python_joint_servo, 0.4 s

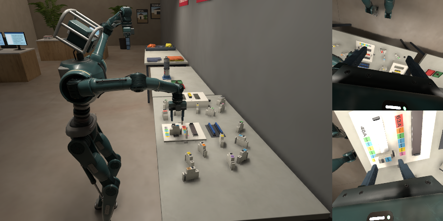R joints 97 11 -122 55 -65 69 131, 590 -107 131, 1 0 -100, 100 -5 1, 58. L joints 161 37 -113 95 -34 109 -123, 303 177 556, 0 0 -100, 0 100 0, 110. Torso joints 484. Base. Camera 358 -1297 752, 12 90 -42, 99 -13 0
right.servo_j([1.692, 0.183, -2.134, 0.964, -1.143, 1.206, 2.288])
right.gripper.move(0.058)
left.servo_j([2.803, 0.649, -1.967, 1.666, -0.591, 1.899, -2.154])
left.gripper.move(0.110)
torso.move(0.484)
base.move(0.000, 0.000, 0.000)

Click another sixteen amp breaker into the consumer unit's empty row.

right.servo_j([1.690, 0.184, -2.134, 0.961, -1.142, 1.206, 2.285])
left.servo_j([2.802, 0.646, -1.967, 1.664, -0.590, 1.899, -2.154])
base.move(0.076, -0.013, -0.013)
